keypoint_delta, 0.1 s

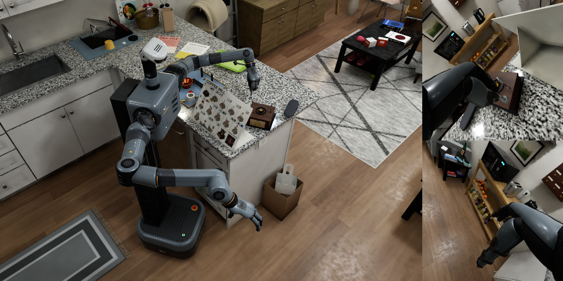R 109 1180 706, 0 100 0, 97 0 -24, 96, tips 16 -13 122, 29 106 123, 6 107 124, -18 107 121. L 231 1288 1732, 0 100 0, -41 0 91, 2, tips 17 -36 123, 24 -54 124, 6 -55 124, -14 -43 56. Base. Camera 1494, -2 71 70, 100 2 0

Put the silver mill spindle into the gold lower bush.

R500500500500500500500500500t500501500i500501500r500500500 L531505459507501496499501503t501489497i500505498m500505498r500500500 B500500500
